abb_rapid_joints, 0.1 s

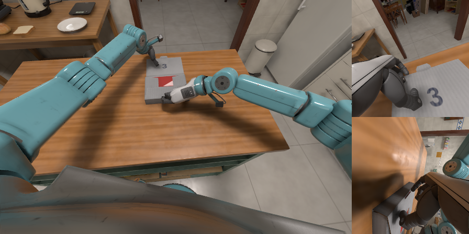R joints 77 20 -86 91 94 -32 -92, 502 100 41, 57 48 -67, -65 76 0, 40, tips 15 10 116, 15 85 118, 6 43 74. L joints 72 17 -45 41 36 -56 53, 739 242 -1, 9 -35 -93, -86 -49 10, 27, tips 16 -19 107, 16 -77 107, 6 -44 75. Torso joints 264. Base. Camera 152 14 462, 50 11 -86, 20 -98 0
T_ROB_R: MoveAbsJ [76.7,20.4,-86.1,90.8,94.0,-32.0,-92.2], vmax, fine, tool0;
T_ROB_R: g_MoveTo 39.5;
T_ROB_R: Set_thumb [14.6,9.8,116.1];
T_ROB_R: Set_index [15.1,85.3,118.0];
T_ROB_R: Set_middle [6.2,43.5,74.0];
T_ROB_L: MoveAbsJ [71.7,17.1,-44.5,40.7,35.8,-55.8,52.7], vmax, fine, tool0;
T_ROB_L: g_MoveTo 26.9;
T_ROB_L: Set_thumb [16.2,-18.5,106.9];
T_ROB_L: Set_index [16.4,-77.2,107.5];
T_ROB_L: Set_middle [5.9,-43.6,74.6];
Set_torso [263.8];
Set_base [0.0,0.0,0.0];

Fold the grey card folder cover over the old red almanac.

T_ROB_R: MoveAbsJ [76.4,20.3,-86.0,90.6,94.4,-32.1,-92.5], vmax, fine, tool0;
T_ROB_R: g_MoveTo 40.5;
T_ROB_R: Set_thumb [16.7,9.0,115.9];
T_ROB_R: Set_index [14.6,85.6,117.7];
T_ROB_R: Set_middle [6.2,43.5,74.1];
T_ROB_L: MoveAbsJ [71.6,17.2,-44.5,41.0,35.9,-56.1,52.8], vmax, fine, tool0;
T_ROB_L: g_MoveTo 25.1;
T_ROB_L: Set_index [16.3,-73.3,107.7];
T_ROB_L: Set_middle [5.9,-43.6,74.8];
Set_base [-0.1,0.1,0.0];
